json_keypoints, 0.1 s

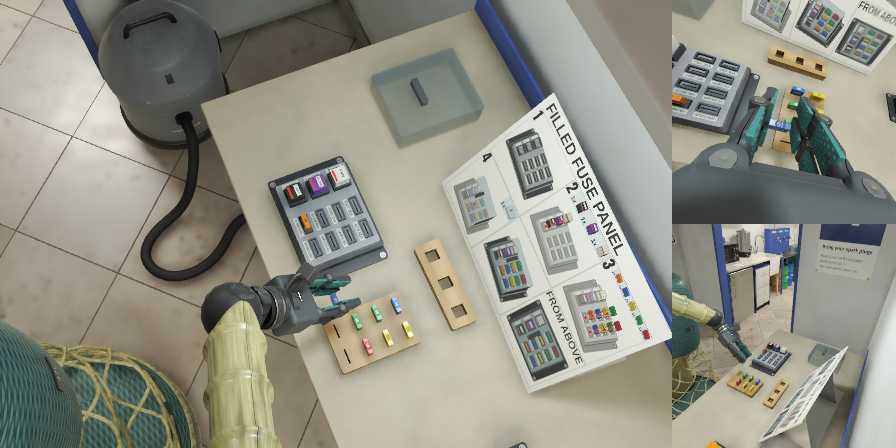R 665 -107 123, 73 -7 -68, -9 -100 0, 28. Camera 494 -359 1297, 18 29 -94, 88 -47 2
{"arm": {"points": [577.6, -99.1, 205.4, 666.8, -83.1, 123.1, 662.7, -130.6, 123.3]}}

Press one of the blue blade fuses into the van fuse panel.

{"arm": {"points": [588.3, -50.3, 205.2, 676.3, -48.1, 123.0, 674.6, -68.0, 123.0]}}
